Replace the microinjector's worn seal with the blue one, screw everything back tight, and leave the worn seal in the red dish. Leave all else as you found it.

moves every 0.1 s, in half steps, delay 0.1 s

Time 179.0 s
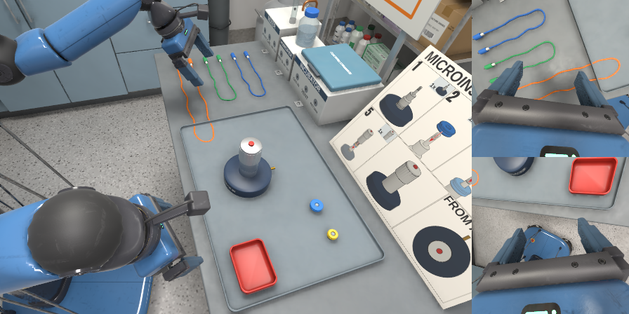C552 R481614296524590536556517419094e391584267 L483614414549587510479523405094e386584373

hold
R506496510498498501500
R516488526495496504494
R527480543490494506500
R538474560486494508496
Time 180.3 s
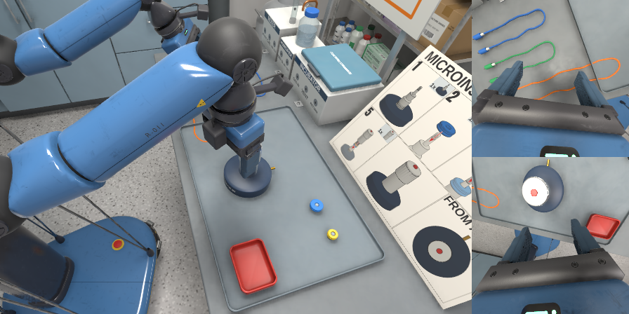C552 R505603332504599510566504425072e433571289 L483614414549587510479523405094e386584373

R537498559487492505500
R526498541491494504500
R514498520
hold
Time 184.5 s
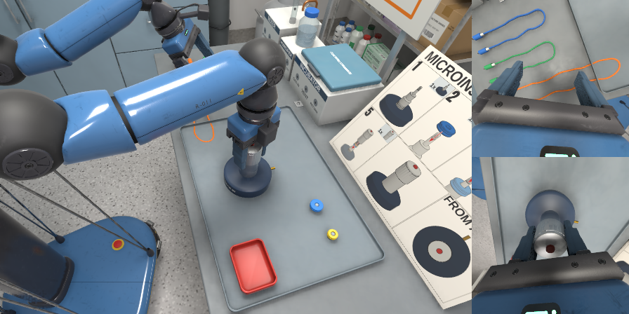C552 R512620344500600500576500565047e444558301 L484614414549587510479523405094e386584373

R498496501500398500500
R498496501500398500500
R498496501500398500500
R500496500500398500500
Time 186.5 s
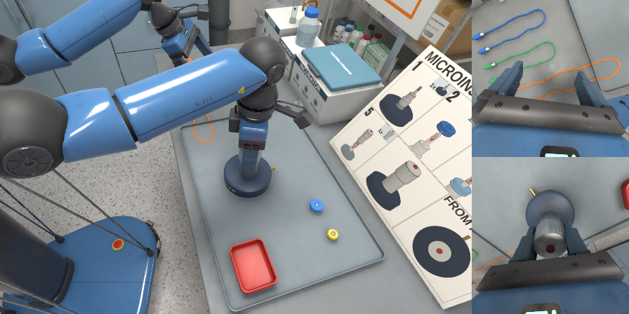C552 R512620344500600500500500400047e444558301 L484614414549587510479523405094e386584373

R500496500500440500508
hold
hold
R498500501500508500500
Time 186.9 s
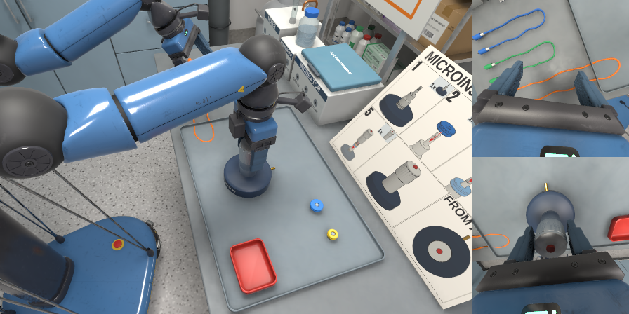C552 R512619344500600500535500406056e444558301 L483614414549587510479523405094e386584373

R497502499500546500500
R497502499500588500500
R500500500500606500500
R500500500500608500500
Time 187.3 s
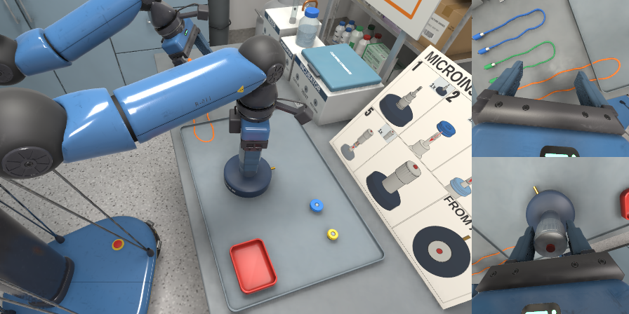C552 R512620344500600500491500400055e444558301 L483614414549587510479523405094e386584373

R500500500500610500500
R499500498500610500500
R500498500500608500500
R498498501500608500500
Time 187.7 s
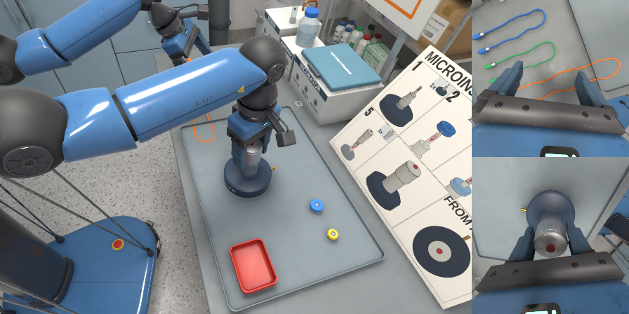C552 R512620344500600500426500432055e444558301 L483614414549587510479523405094e386584373

R498500501500610500500
R499500498500610500500
R500500500500608500500
R500500500500608500500
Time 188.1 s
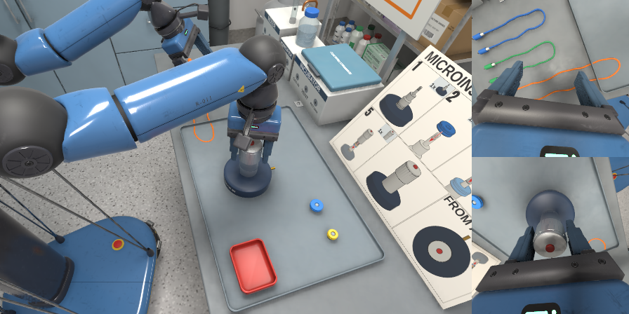C552 R512619344500600500402500520055e444558301 L483614414549587510479523405094e386584373

R500498500500608500500
R500498500502608499500
R500500500502610499500
R499500498500610500500
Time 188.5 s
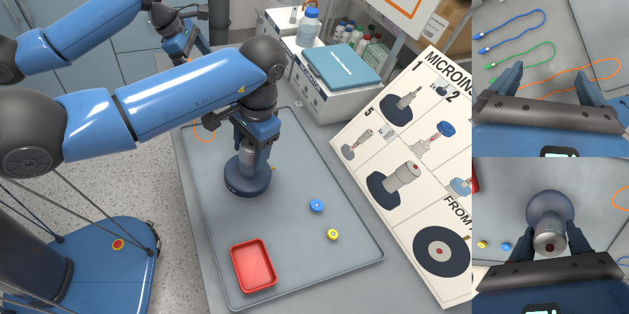C552 R512619344500600500440500580055e444558301 L483614414549587510479523405094e386584373

R500498500500608500500
R500498500500608500500
R500500500500608500500
R500500500500608500500
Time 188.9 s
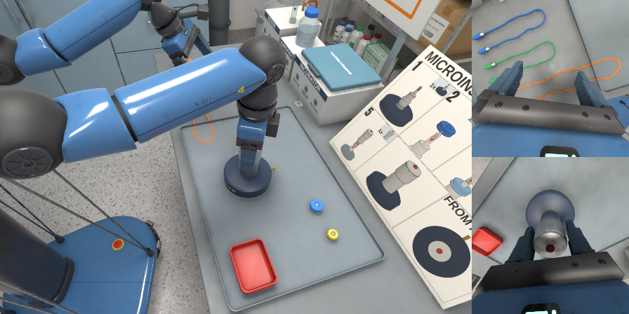C552 R512619344500600500520500598055e444558301 L483614414549587510479523405094e386584373

R500500500500610500500
R498498501500610500500
R498498501500608500500
R500500500500608500500
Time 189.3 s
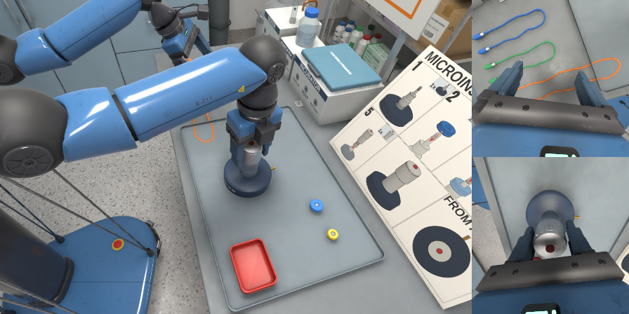C552 R512619344500600500591500541055e445557301 L483614414549587510479523405094e386584373

R500500500500608500500
R499500498500608500500
R499500498500610500500
R500500500499602498500
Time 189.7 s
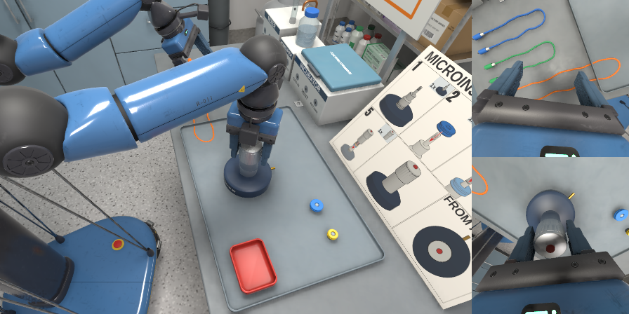C552 R512620344500600500592500460055e445557301 L483614414549587510479523405094e386584373

R500498500499562498500
hold
R500500500500502500500
hold
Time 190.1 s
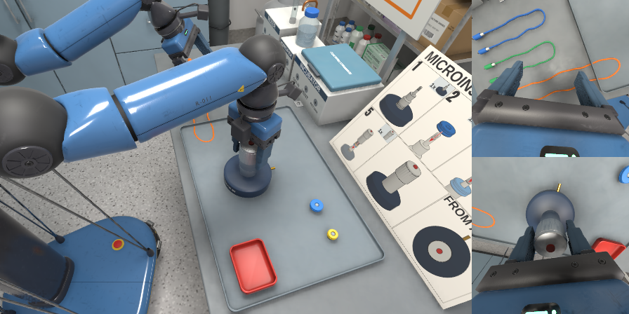C552 R512619344500600500570500429055e444558301 L483614414549587510479523405094e386584373

R500500500500500500460
R500500500500500500460
R498498501500500500460
hold
R498500501500500500460
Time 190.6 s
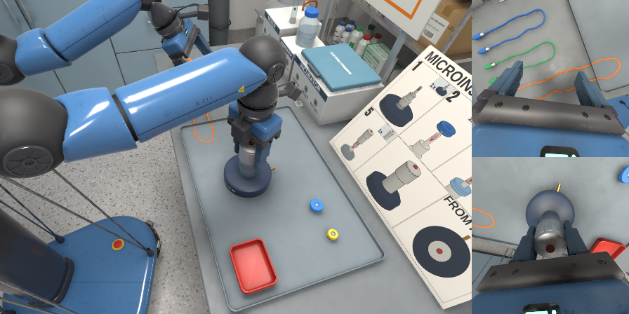C552 R512619344500600500570500429047e444558301 L484614414549587510479523405094e386584373

R500500500500500500490
R500500500500500500490
R500500500500500500490
hold
hold
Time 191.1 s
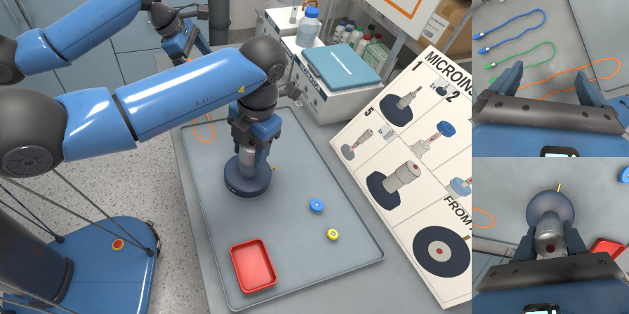C552 R512619344500600500570500429047e445557301 L483614414549587510479523405094e386584373

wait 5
R498502501
hold
hold
R498500501500454500500
R498500501500406500500
R498500501500392500500
R500500500500392500500
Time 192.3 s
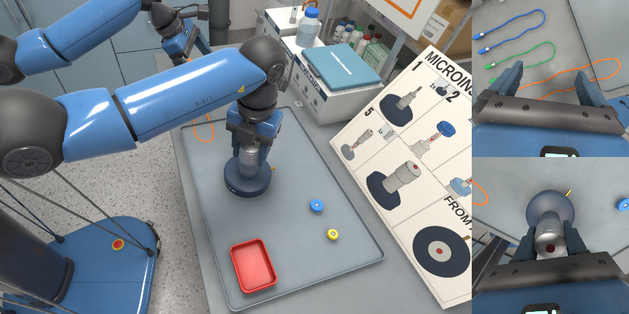C552 R512619344500600500590500457047e444558301 L484614414549587510479523405094e386584373

R500500500500390500500
R500500500500390500500
R500500500500392500500
R500500500500392500500
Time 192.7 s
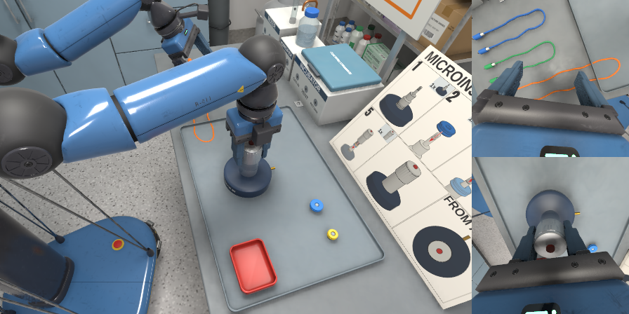C552 R512619344500600500588500548047e444558301 L483614414549587510479523405094e386584373

R500500500500390500500
R500500500500390500500
R500500500500392500500
R500500500500392500500
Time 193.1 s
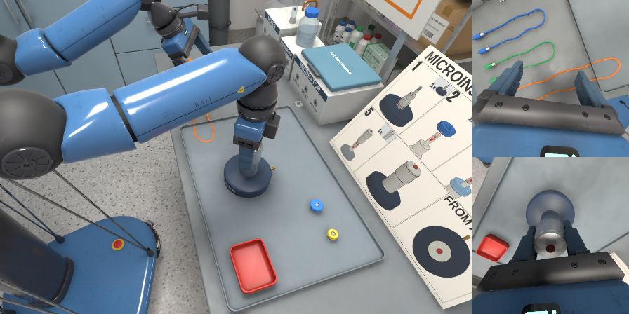C552 R512619344500600500523500597047e444558301 L483614414549587510479523405094e386584373

R500500500500390500500
R500500500500390500500
R500500500500392500500
R500500500500392500500
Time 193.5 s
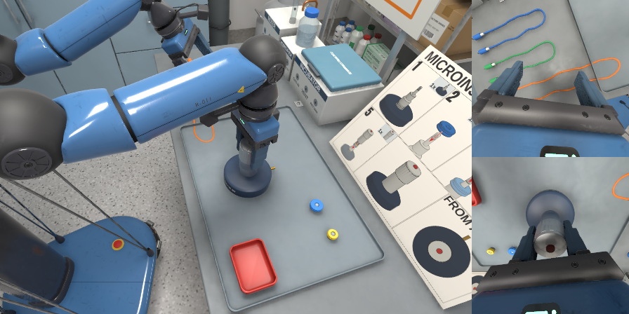C552 R512619344500600500443500582047e444558301 L483614414549587510479523405094e386584373

R500500500500392500500
R500500500500390500500
R500500500500390500500
R500500500500390500500
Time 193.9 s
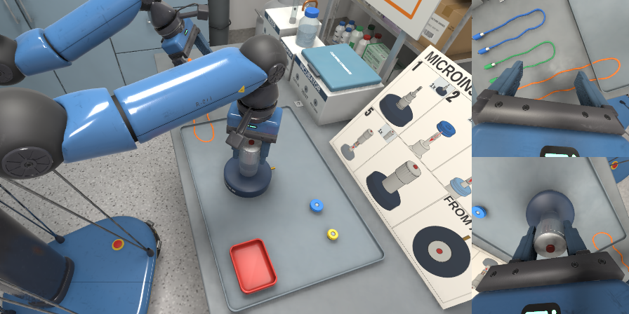C552 R512619344500600500401500513047e445558301 L483614414549587510479523405094e386584373

R498500501500392500500
R498500501500392500500
R498500501500390500500
R498500501500390500500
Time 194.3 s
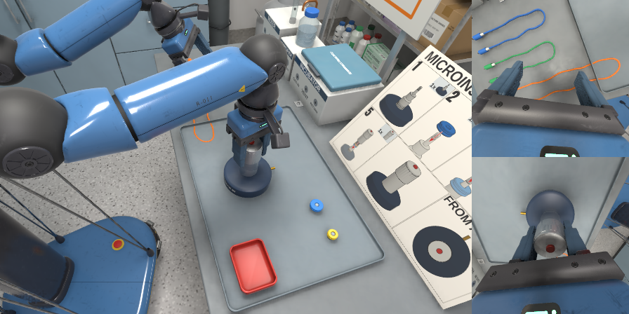C552 R512619344500600500424500435047e445558301 L484614414549587510479523405094e386584373

R498500501500392500500
R498500501500392500500
R498500501500390500500
R498500501500398500510
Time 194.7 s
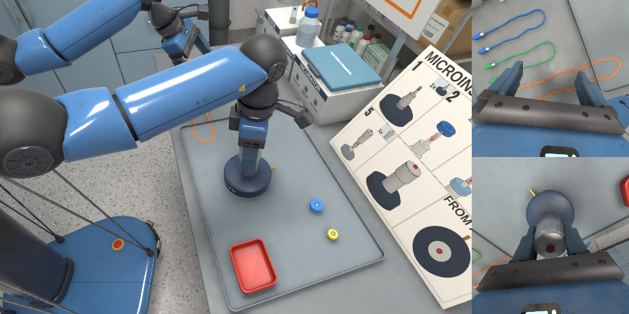C552 R512619344500600500497500400047e445557301 L484614414549587510479523405094e386584373

R498500501500438500508
R498502501500480500500
R500500500
R502498499500508500500
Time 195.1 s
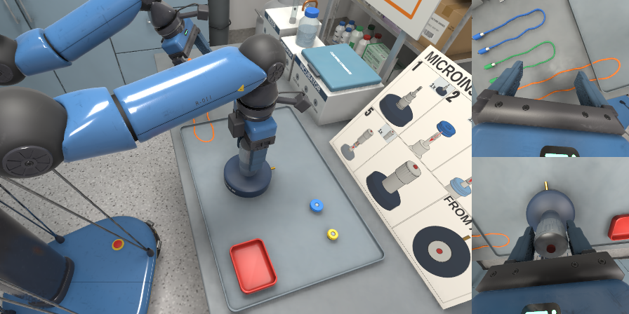C552 R512619344500600500535500406057e444558301 L483614414549587510479523405094e386584373

R502498499500546500500
R500500500500588500500
R500500500500606500500
R500500500500608500500
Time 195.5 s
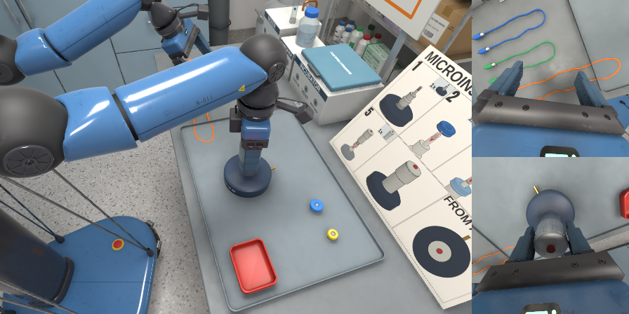C552 R512619344500600500491500400055e445557301 L483614414549587510479523405094e386584373

R499498498500610500500
R499498498500610500500
R500500500500608500500
R500500500500608500500
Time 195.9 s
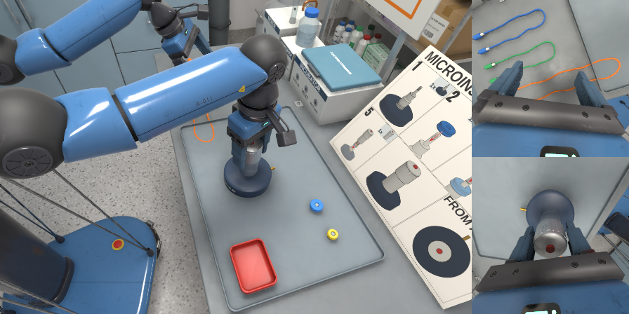C552 R512619344500600500420500440055e445558301 L483614414549587510479523405094e386584373

R498500501500608500500
R498500501500610500500
R500498500500610500500
R500498500500608500500
